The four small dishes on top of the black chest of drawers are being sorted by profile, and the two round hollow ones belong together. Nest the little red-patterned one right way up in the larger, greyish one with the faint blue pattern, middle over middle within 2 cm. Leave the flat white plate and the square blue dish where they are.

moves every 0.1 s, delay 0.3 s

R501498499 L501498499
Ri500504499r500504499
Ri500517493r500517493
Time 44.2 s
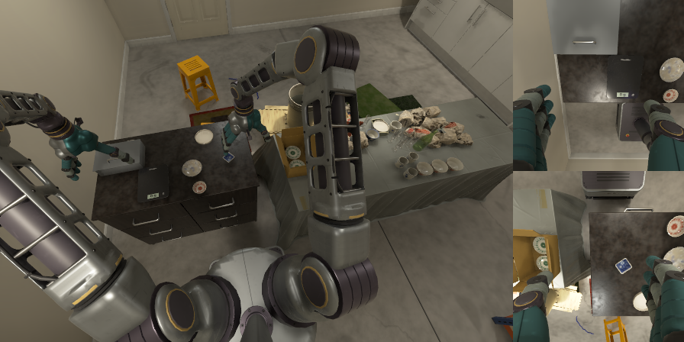C561 R484737426500600500403500477202t500381732i537616735m500616735r463616735e536575359 L322718380501600500597499523202t500620732i537383734m500383734r463383734e377570303

Ri500528487r500528487 L502497499
R502499499i500537478r500537478
Ri500527482r500527482
Ri500520485r500520485
Ri500510491r500510491
hold
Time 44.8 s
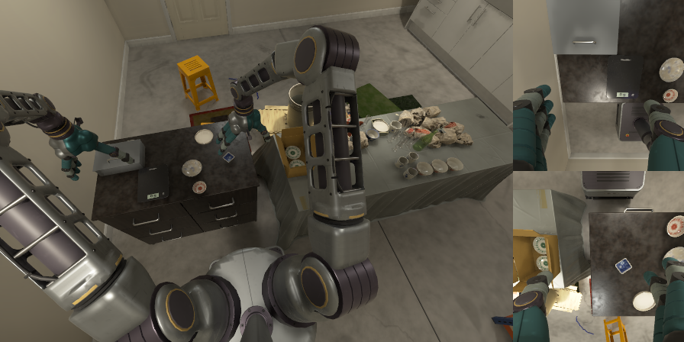C561 R484737426500600500403500477202t500381732i537650718m500616735r463650718e536575359 L322718380501600500597499523202t500620732i537383734m500383734r463383734e377570303

Rt500501500
R498498497500501501500t500506500i500504496m500494500r500504496
R494499494500502501500t500512500m500489500
R489500489500503502500t500511500m500489500
R484502484500504502500t500510499m500489499
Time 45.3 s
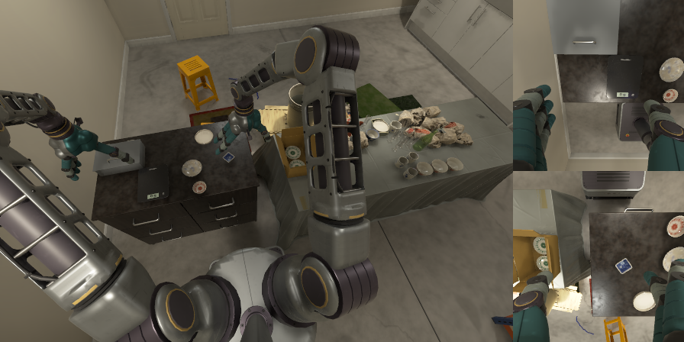C561 R484737426500600500403500477202t500381732i537657713m500616735r463657713e536575359 L322718380501600500597499523202t500620732i537383734m500383734r463383734e377570303

R479503479501506503500t500507499m500489499 L501498499
R474503476501507504500t500506500m500489500
R472504473500507505500t500506500m500488500
R472505473500507505500t500507500m500487500
R471506473500507505500t500508500m500488500
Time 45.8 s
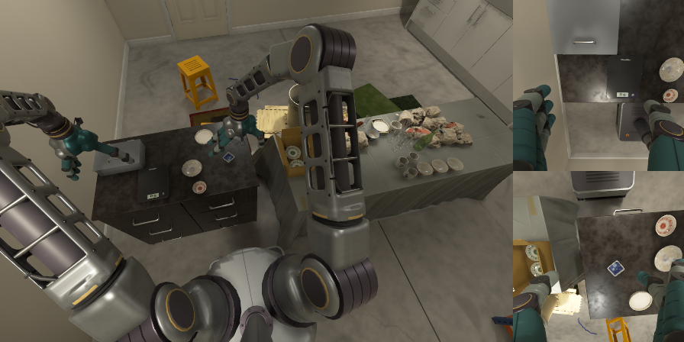C561 R476739419496600500401496485172t500396732i537658712m500597734r463658712e533573357 L322718380501600500597499523202t500620732i537383734m500383734r463383734e377570302

R471506473500507505500t500508500m500488500
R471506473500507505500t500509500m500488500
R471507472500507505500t500509500m500488500
R472508473500507505500t500510500m500488500
R472510473499507505500t500510500m500488500
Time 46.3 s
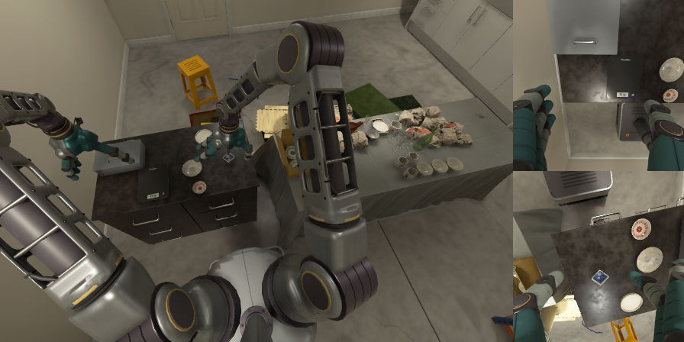C561 R461742406489599502401489498144t500407732i537658712m500579734r463658712e526570354 L322718380501600500597499523202t500620732i537383734m500383734r463383734e377570303

R472511473499507505500t500510500m500488500
R472512473500507505500t500510500m500488500
R473513474500507505500t500510500m500488500
R474515475500507505500t500510500m500488500
R476517476500507505500t500510500m500488500
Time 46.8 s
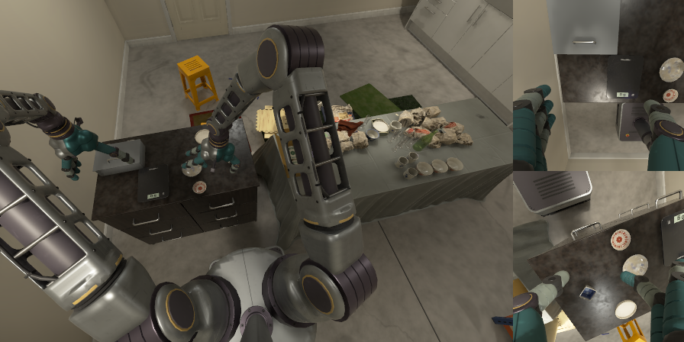C561 R446748393481598504403481512112t500420732i537658712m500561734r463658712e515570351 L322718380501600500597499523202t500620732i537383734m500383734r463383734e377570303

R478517479501506505500t500511500m500488500
R483515482501505504500t500511500m500488500
R487512487500504503500t500512500m500488500
R493509491500503502500t500512500m500488500
R496506495t500512500m500488500
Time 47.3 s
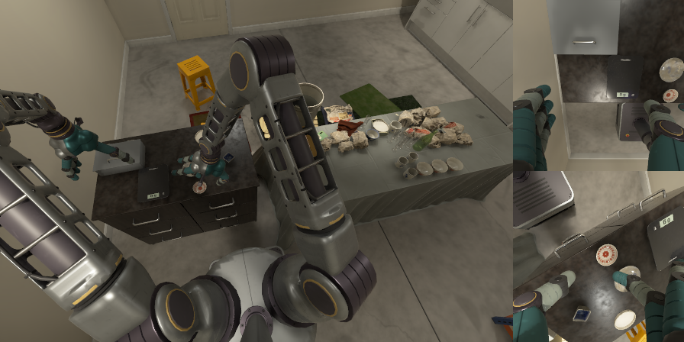C561 R433757382474596507407473524080t500434732i537658712m500543734r463658712e502573348 L322718380501600500597499523202t500620732i537383734m500383734r463383734e377570303

R499502496500500501500t500513500m500495500
R500499498500500501500t500513500m500495500
R501498499t500513499
Rt500513499
Rt500513500
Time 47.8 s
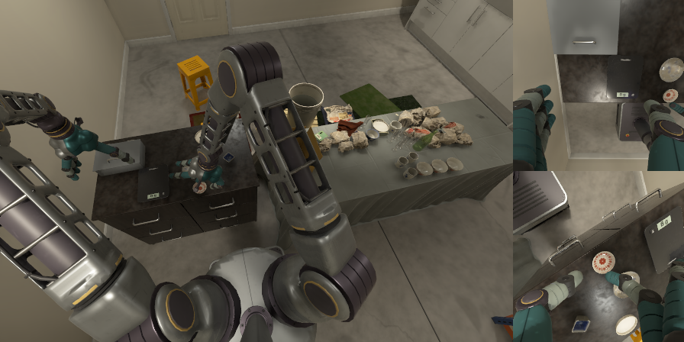C561 R429761379472596508408471528048t500451732i537658712m500528735r463658712e496576347 L322718380501600500597499523202t500620732i537383734m500383734r463383734e377570303

Rt500512500
Rt500504499i500504496m500490497r500504496
R502497499t500502500i500506495m500499500r500506495
Rt500503499m500497499
R502497499t500510497i500502498m500491496r500502498
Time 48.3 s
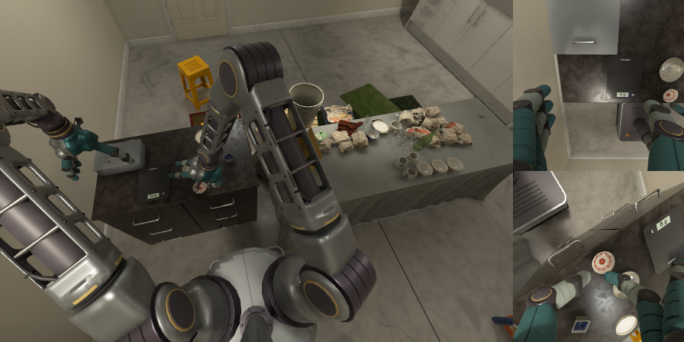C561 R429761379472596508408471528027t500470732i537658712m500525734r463658712e496576348 L322718380501600500597499523202t500620732i537383734m500383734r463383734e377570303

Rt500502500i500504496m500503501r500504496
Rt500500501
hold
R501499499i500506494r500506494
R499504499i500506494r500506494
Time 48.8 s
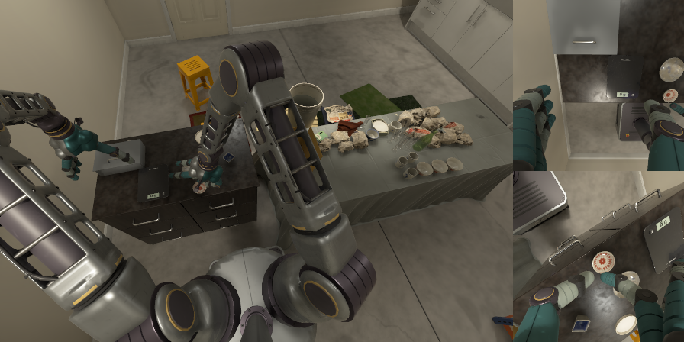C561 R429760379472596508408471528015t500475730i537658712m500519733r463658712e496576348 L322718380501600500597499523202t500620732i537383734m500383734r463383734e377570303

R496510499i500506494m500501500r500506494
R495518499
R497523499
R500526499
R501524499
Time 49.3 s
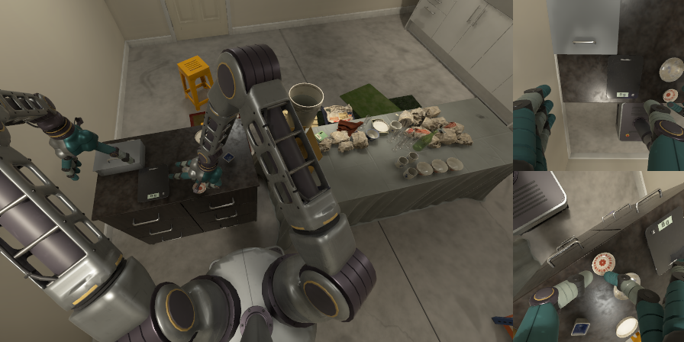C561 R428764378472596508408471528023t500473732i537659711m500524734r463659711e495578348 L322718380501600500597499523202t500620732i537383734m500383734r463383734e377570303

R501519499
R501514499
R501509499
R501505499
R501501499
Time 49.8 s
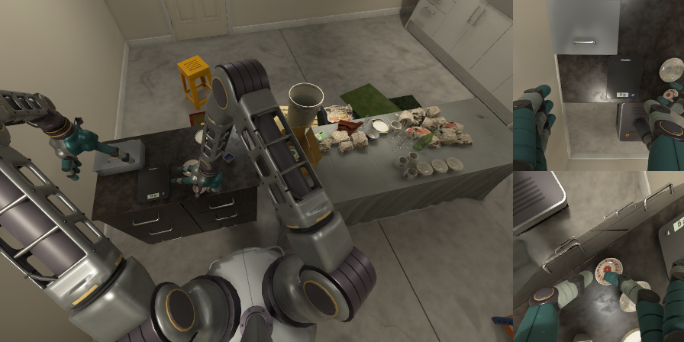C561 R428776378472596508408471528024t500473732i537659711m500525734r463659711e490588351 L322718380500600500597499523202t500620732i537383734m500383734r463383734e377570303

hold
hold
R501501499t500504500i500505495m500495500r500505495
R501502498
R500502498t500504500m500495500
R500501499t500503501m500495500
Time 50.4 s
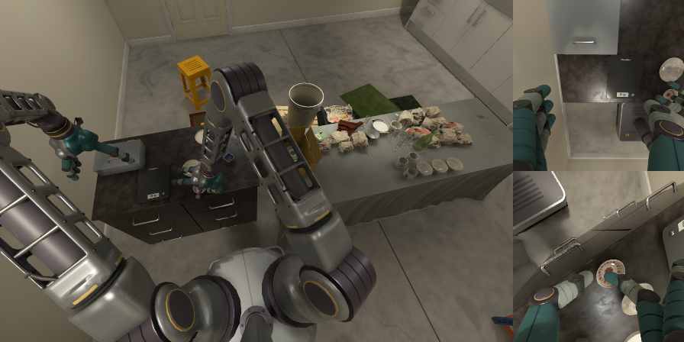C561 R428778378472596508408471528023t500473732i537659711m500525734r463659711e489590352 L322718380501600500597499523202t500620732i537383734m500383734r463383734e377570303

Rt500503501m500495500
Rt500503501m500495500
Rt500503501m500495500
Rt500504501m500495500
Rt500504501m500495500
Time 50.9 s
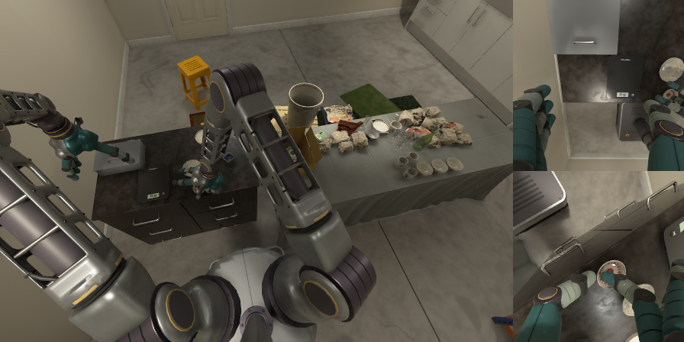C561 R428779378472596508408471528008t500480731i537658712m500517735r463658712e488591352 L322718380501600500597499523202t500620732i537383734m500383734r463383734e377570303

Rt500499500m500499499
R500496499t500507496i500503497m500486493r500503497
R500492499t500515492i500499501m500474486r500499501
R501484500t500522489i500494505m500467482r500494505
R501478501t500519491i500491507m500471485r500491507
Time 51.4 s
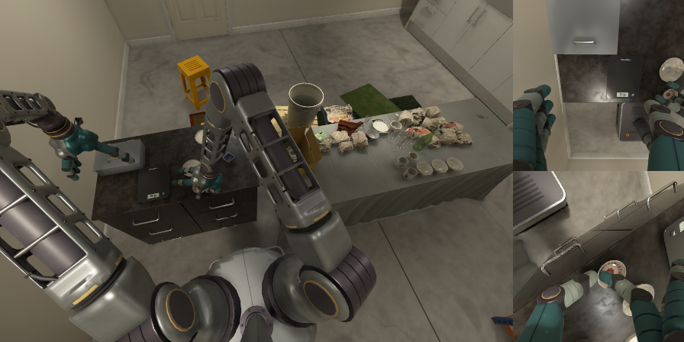C561 R427779378472596508408471528001t500484732i537658712m500513735r463658712e488591352 L322718380501600500597499523202t500620732i537383734m500383734r463383734e377570303

R500474503t500513494i500489508m500479490r500489508
R498474504t500508497i500490507m500485494r500490507
R497477506t500510496m500481492
R498483505t500513495m500477490
R500490503t500515493m500474487
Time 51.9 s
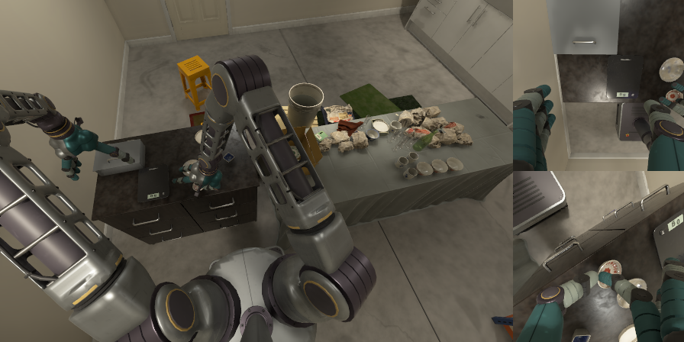C561 R427770379472596509408471527000t500486730i537644723m500511733r463644723e491585350 L322718380501600500597499523202t500620732i537383734m500383734r463383734e377570303

Rt500518492m500471485
R501498500t500520491m500468483
hold
hold
hold
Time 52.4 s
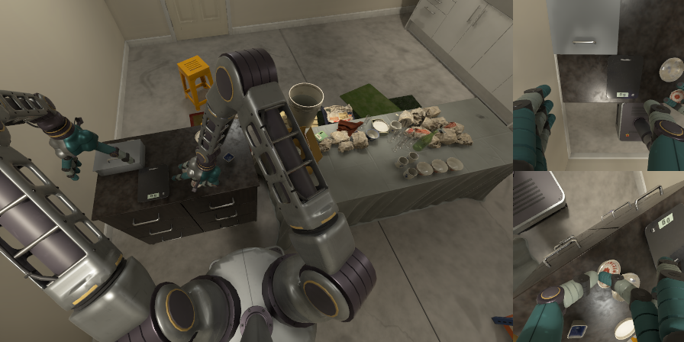C561 R426765381472596508408471528000t500486730i537638727m500510734r463638727e494580349 L322718380501600500597499523202t500620732i537383734m500383734r463383734e377570303

R497494507
R491490517
R484488530
R480491537500500501500t500518492m500470485
R477496544t500514494i500503498m500475488r500503498
R477501545t500516493m500472486
R480506540t500519491m500469483
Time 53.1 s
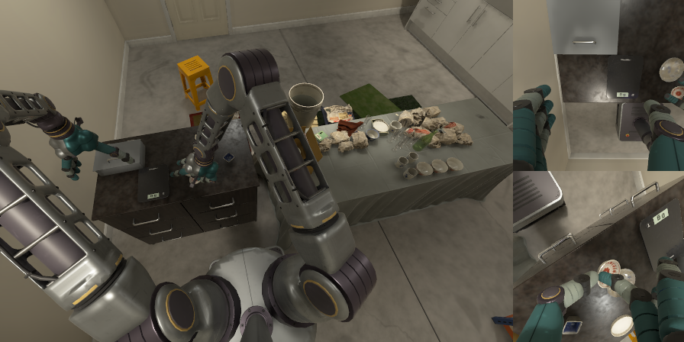C561 R423762387472596508408471527000t500486730i537638727m500511734r463638727e495581351 L322718380501600500597499523202t500620732i537383734m500383734r463383734e377570303

R484509531t500520490i500504497m500467482r500504497
R490510519
R495508510
R499504503t500520491
R501500500502501502500
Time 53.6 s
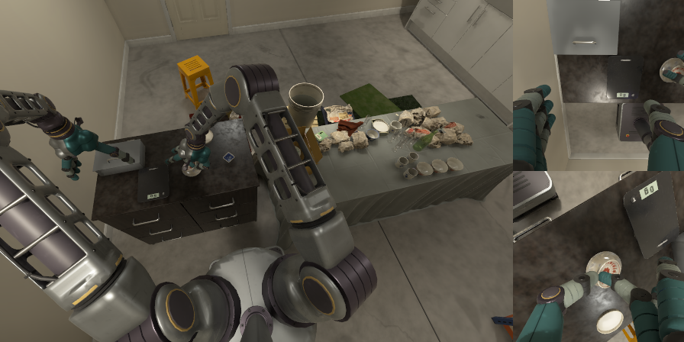C561 R412764407473596507408472528000t500486730i537638727m500510734r463638727e496595358 L322718380500600500597500523202t500620732i537383734m500383734r463383734e377569302

Rt500517492i500506496m500471485r500506496
R501498498501500501500t500513494i500505497m500477489r500505497
Rt500508497i500504498m500485493r500504498
R500502499t500507497i500504497r500504497
R500508498i500503498r500503498
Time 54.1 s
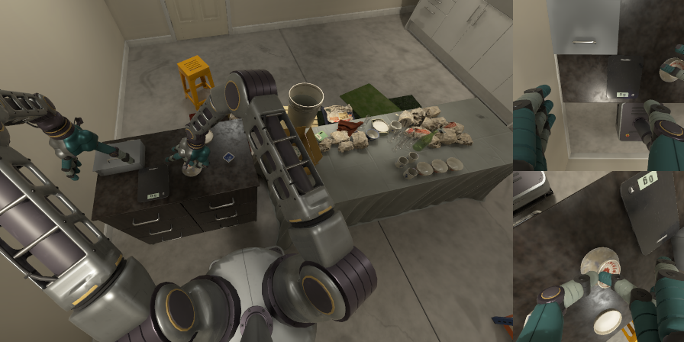C561 R410767410471595509409470528000t500486730i537636728m500511734r463636728e496599359 L322718380501600500597499523202t500620732i537383734m500383734r463383734e377570303

R500514497t500508497i500501499r500501499
R501515498i500497501m500485494r500497501
R501512499t500510496i500498501m500484493r500498501
R502508499t500512495i500496502m500480491r500496502
R501503499t500510496i500494503m500484492r500494503
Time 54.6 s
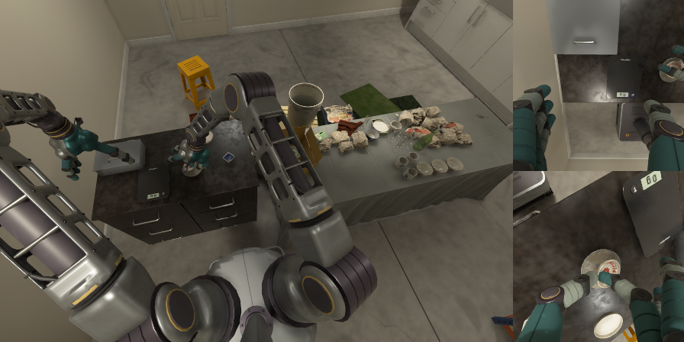C561 R410771409471595508409470528000t500485731i537641725m500511734r463641725e494601360 L322718380501600500597499523202t500620732i537383734m500383734r463383734e377570303

Rt500508497i500495503m500485494r500495503
Ri500495502r500495502
R501499499i500496502r500496502
Ri500497501r500497501
Ri500496501m500486493r500496501
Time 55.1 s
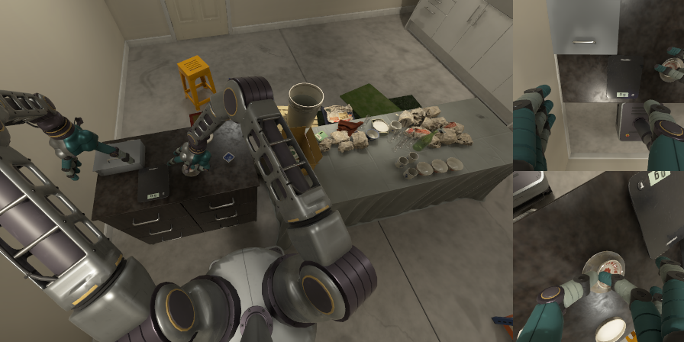C561 R410775409471595509409469528000t500485731i537633729m500511734r463633729e494605360 L322718380501600500597499523202t500620732i537383734m500383734r463383734e377570303

hold
Rt500505498i500499500m500493497r500499500
Rt500499500i500503499m500500501r500503499
Rm500501500
Rt500498500m500501500
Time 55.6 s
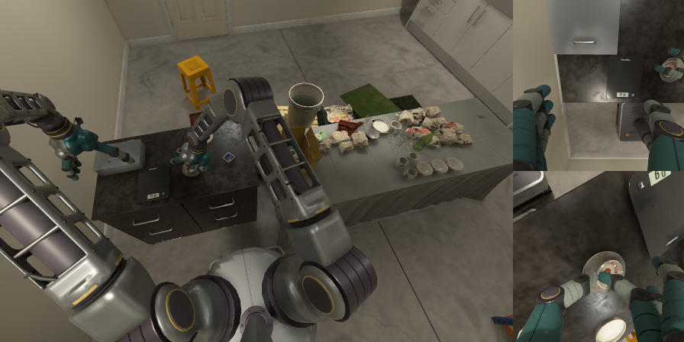C561 R410775409471595509409469528000t500485731i537626731m500511734r463626731e494605360 L322718380501600500597499523202t500620732i537383734m500383734r463383734e377570303

Rt500498500m500502499
Rt500497500m500502500
Rt500495500i500514492m500506500r500514492
Ri500522487r500522487
Ri500522486r500522486
